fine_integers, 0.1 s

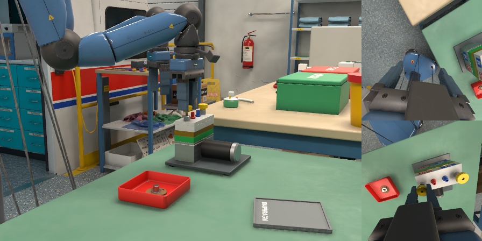R 481 -95 168, 0 0 -100, 61 79 0, 25. L 414 170 178, 3 0 -100, 31 -95 1, 94. Base. Camera 386 -1166 347, 7 98 -20, 100 -7 0
48137,-9541,16812,10080,29740,-30,2519,41401,16951,17795,30972,4888,407,9396,0,0,0

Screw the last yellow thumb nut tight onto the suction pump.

48166,-9537,16210,10080,29735,-26,1629,41420,16953,17773,30972,4888,398,9396,5,2,1
